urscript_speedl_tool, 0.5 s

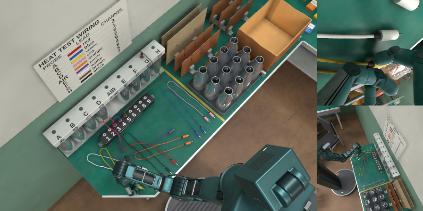R -93 1501 209, 46 84 -28, 73 -54 -43, 24, tips 0 30 107, 13 8 137, -14 8 137. Base. Camera 1505, 1 92 39, 100 -1 0

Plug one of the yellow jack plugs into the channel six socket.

speedl(in_tool([0.001, 0.027, -0.042, 0.00, 0.00, 0.00]), a=5)
rq_move(240)
set_thumb([0.000, -0.001, -0.001])
set_index([0.000, 0.000, 0.000])
set_middle([0.000, 0.000, 0.000])
set_base([0.000, 0.000, 0.000])
